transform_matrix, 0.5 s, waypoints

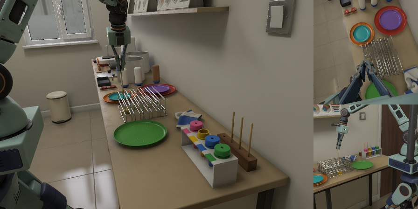R 430 415 244, 0 31 -95, 100 -2 -1, 5. Base. Camera 284 -669 466, 26 89 -37, 95 -30 -5
matrix: 0.020 1.000 -0.001 0.430 0.949 -0.018 0.314 0.415 0.314 -0.007 -0.949 0.244; gripper: 0.005
base: 0.000 0.000 0.000

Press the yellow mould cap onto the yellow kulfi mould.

matrix: -0.004 0.998 0.066 0.422 0.935 -0.019 0.354 0.412 0.355 0.063 -0.933 0.188; gripper: 0.000
